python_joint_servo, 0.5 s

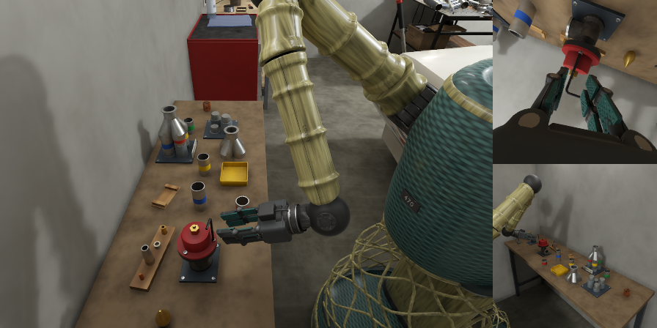R joints 130 8 46 134 -125 -92 144, 636 -46 184, 84 -36 -40, 35 93 -10, 34. Torso joints 589. Camera 688 374 735, -16 -75 -64, -98 22 0
arm.servo_j([2.265, 0.136, 0.795, 2.345, -2.182, -1.610, 2.518])
arm.gripper.move(0.034)
torso.move(0.589)

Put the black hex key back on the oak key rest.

arm.servo_j([2.239, 0.113, 0.785, 2.326, -2.177, -1.653, 2.576])
